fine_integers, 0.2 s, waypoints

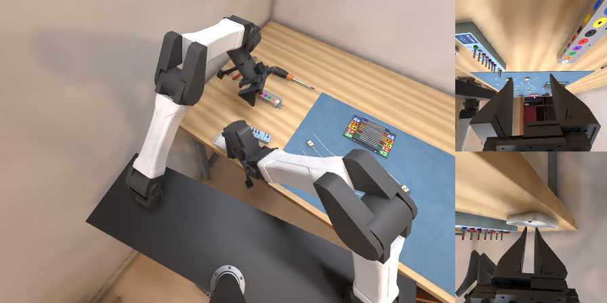R 335 162 29, 57 56 -60, -68 74 5, 13. L 522 154 85, -6 -66 -75, 100 -6 -3, 60. Camera 11 26 684, 41 19 -89, 42 -91 0
33501,16178,2854,-7949,21149,4598,1323,52221,15373,8548,18556,17741,-7314,5959

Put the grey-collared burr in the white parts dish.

33672,16505,3187,-7859,20989,4734,1323,52235,15380,8550,18553,17738,-7308,5959
